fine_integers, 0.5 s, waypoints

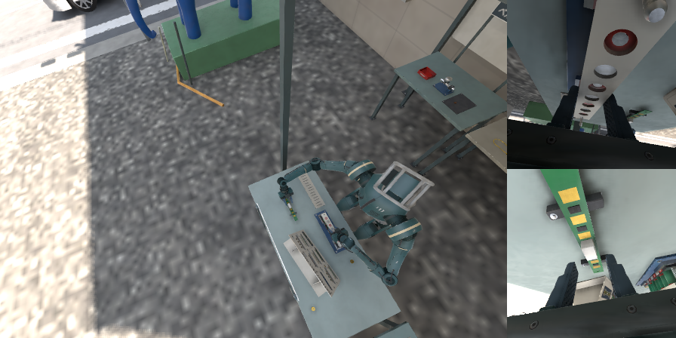R 539 -288 58, 0 61 -79, -100 0 0, 40. L 340 28 84, 0 -61 -79, 100 0 0, 36. Base. Camera 812 148 1743, -7 -45 -89, -92 37 -12
53940,-28820,5826,-18440,18393,6366,4003,34010,2836,8372,18374,18449,-6358,3565,0,0,0

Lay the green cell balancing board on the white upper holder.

53945,-27195,3339,-18471,18400,6231,4003,34005,2832,8334,18363,18447,-6393,2694,1,0,0
